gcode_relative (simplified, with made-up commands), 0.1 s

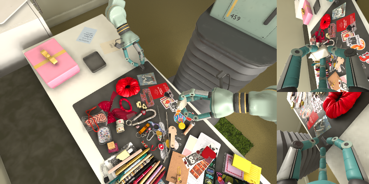R 344 -310 38, 15 77 -62, -12 -60 -79, 26, tips 0 -21 147, 18 10 147, -18 11 147. L 444 -23 160, 34 -75 -57, -86 0 -51, 31, tips 0 22 145, 21 -12 145, -21 -12 145. Camera 722 -20 664, -36 -27 -90, -66 75 4

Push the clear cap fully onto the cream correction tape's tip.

T1 G91 G1 X0.4 Y2.4 Z-2.7 A0.0 B0.0 C0.0 S25.8
T2 G91 G1 X0.0 Y0.0 Z0.0 A0.0 B0.0 C0.0 S16.2
